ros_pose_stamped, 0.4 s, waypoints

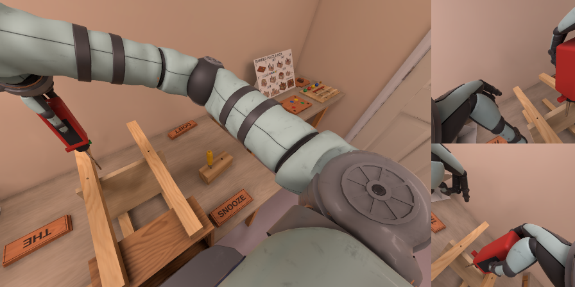R 486 42 1278, -1 -1 -100, 100 -1 -1, 37, tips 13 16 105, 17 65 105, 3 66 106. L 499 181 1251, 3 -39 -92, -100 -5 -1, 60, tips 13 10 103, 13 -88 104, 5 -36 62. Base. Head -37 45. Camera 70 -47 1509, 54 -42 -72, -60 -80 1
right_pose: {position: {x: 0.4856, y: 0.0415, z: 1.2782}, orientation: {x: -0.709, y: -0.705, z: 0.007, w: 0.002}}
right_gripper: {position: 0.0368}
right_thumb: {thumb_x: 0.0126, thumb_y: 0.0160, thumb_z: 0.1046}
right_index: {index_x: 0.0174, index_y: 0.0652, index_z: 0.1051}
right_middle: {middle_x: 0.0033, middle_y: 0.0656, middle_z: 0.1055}
left_pose: {position: {x: 0.4987, y: 0.1808, z: 1.2506}, orientation: {x: 0.710, y: -0.675, z: 0.150, w: 0.134}}
left_gripper: {position: 0.0602}
left_thumb: {thumb_x: 0.0125, thumb_y: 0.0104, thumb_z: 0.1033}
left_index: {index_x: 0.0127, index_y: -0.0885, index_z: 0.1040}
left_middle: {middle_x: 0.0049, middle_y: -0.0364, middle_z: 0.0620}
base: {forward: 0.0000, left: 0.0000, turn_left: 0.000}
head: {pan: -0.646, tilt: 0.792}

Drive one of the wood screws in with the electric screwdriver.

right_pose: {position: {x: 0.4854, y: 0.0894, z: 1.2825}, orientation: {x: -0.646, y: -0.764, z: -0.001, w: 0.002}}
right_gripper: {position: 0.0218}
right_thumb: {thumb_x: 0.0138, thumb_y: 0.0353, thumb_z: 0.1004}
right_index: {index_x: 0.0170, index_y: 0.0528, index_z: 0.1030}
right_middle: {middle_x: 0.0035, middle_y: 0.0583, middle_z: 0.1040}
left_pose: {position: {x: 0.4986, y: 0.1813, z: 1.2544}, orientation: {x: 0.710, y: -0.674, z: 0.147, w: 0.137}}
left_gripper: {position: 0.0608}
left_thumb: {thumb_x: 0.0125, thumb_y: 0.0104, thumb_z: 0.1034}
left_index: {index_x: 0.0126, index_y: -0.0886, index_z: 0.1043}
left_middle: {middle_x: 0.0055, middle_y: -0.0369, middle_z: 0.0616}
base: {forward: 0.0000, left: 0.0001, turn_left: 0.000}
